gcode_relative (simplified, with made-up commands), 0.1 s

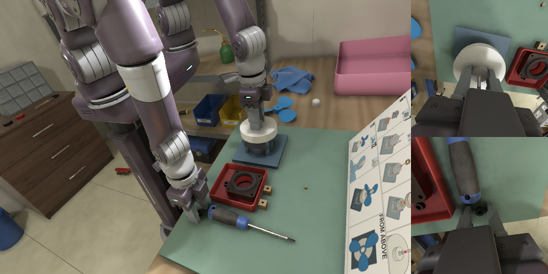R 310 -293 25, 0 0 -100, -1 -100 0, 32. L 397 -20 123, 0 0 -100, -1 -100 0, 33. Base. Camera 584 -545 497, -49 66 -57, 87 43 -24

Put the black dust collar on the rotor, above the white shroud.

T1 G91 G1 X-0.4 Y0.1 Z0.2 A0.0 B0.0 C0.0 S2.5
T2 G91 G1 X-0.5 Y0.0 Z-3.7 A0.0 B0.0 C0.0 S23.2
